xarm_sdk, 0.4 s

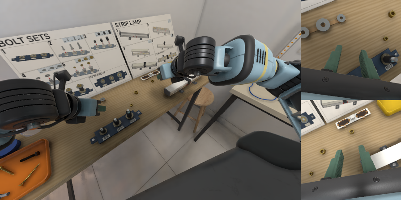R 566 -213 917, 71 6 -70, 8 -100 -1, 33. L 515 86 870, 52 -25 -82, -39 -92 3, 38. Base. Head -20 48. Camera 226 -27 1179, 63 -23 -74, -34 -94 0
right.set_servo_cartesian([565.5, -212.8, 916.5, -178.9, -45.5, 3.5])
right.set_gripper_position(258)
left.set_servo_cartesian([514.8, 86.4, 870.2, 177.7, -35.0, -21.5])
left.set_gripper_position(291)
base.move(0.0, 0.0, 0.0)
head.move(-20.0, 48.0)

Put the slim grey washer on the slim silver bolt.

right.set_servo_cartesian([565.5, -212.9, 916.7, -178.9, -45.5, 3.6])
left.set_servo_cartesian([595.1, 88.9, 864.4, 177.8, -41.2, -48.8])
base.move(0.1, -0.1, 0.0)
